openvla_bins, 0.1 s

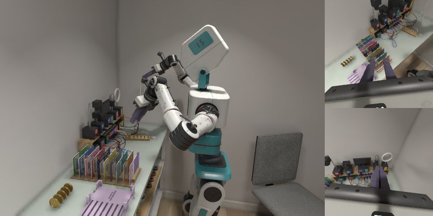R -129 -227 1644, -78 36 52, 46 -24 86, 2. L -137 59 1155, -47 65 60, 67 -18 72, 30. Base. Camera 767, 5 -96 -29

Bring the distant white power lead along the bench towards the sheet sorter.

128 128 127 128 126 127 6 128 128 128 128 128 128 60 128 128 128
